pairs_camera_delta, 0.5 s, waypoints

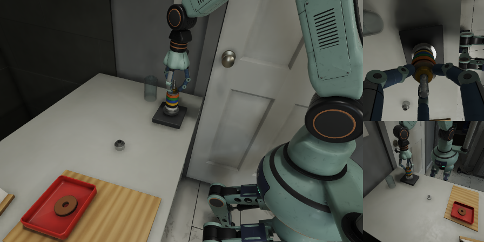R -32 -133 764, -13 78 61, 61 55 -57, 33, tips 0 -25 147, 22 13 147, -21 12 147. Base. Camera 521, 13 -77 -62

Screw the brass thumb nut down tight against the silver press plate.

position x=+0 y=+0 z=+0 rotation rx=-0.2 ry=+0.9 rz=+0.8 grip=-23 thumb thumb_x=+0 thumb_y=+7 thumb_z=+0 index index_x=-5 index_y=-3 index_z=+0 middle middle_x=+7 middle_y=-4 middle_z=+0 | base forward=+0 left=+0 turn_left=+0.0
